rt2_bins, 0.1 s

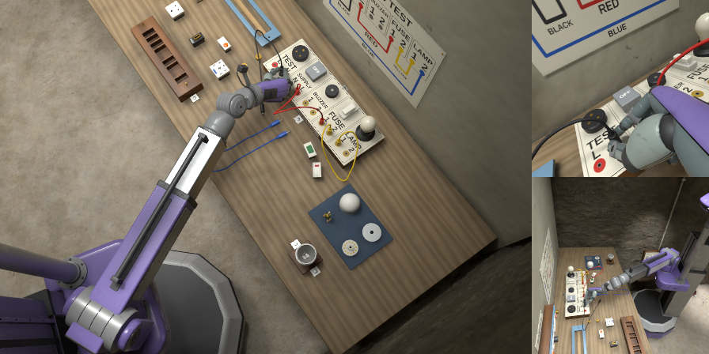R 718 505 69, 40 74 -54, 85 -51 -8, 0, tips 15 39 122, 16 61 122, 7 32 73, -8 29 66, -17 31 59. Base. Camera 478 -188 1391, 6 29 -96, 93 -37 -6

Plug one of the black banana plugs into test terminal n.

0 128 128 127 125 130 128 255 127 129 128 128 126 127 128 128 128 128 128 128 128 128 128 128 128 128
